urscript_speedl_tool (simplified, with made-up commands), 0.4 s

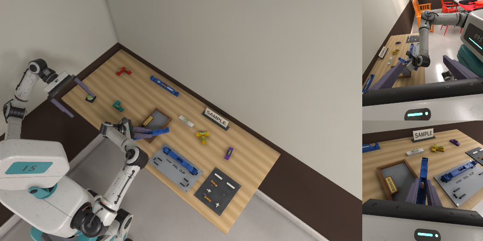R -202 1369 667, 76 62 20, 25 0 -97, 23. L -491 1076 680, 70 51 -50, -57 -2 -82, 128. Base. Camera 1439, -1 88 48, 100 2 0

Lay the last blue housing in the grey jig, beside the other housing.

right: speedl(in_tool([0.035, 0.171, 0.045, -0.56, 0.00, 0.43]), a=5)
right: rq_move(229)
left: speedl(in_tool([0.000, 0.000, 0.000, 0.00, 0.00, 0.00]), a=5)
left: rq_move(0)
set_base([0.000, 0.000, 0.000])
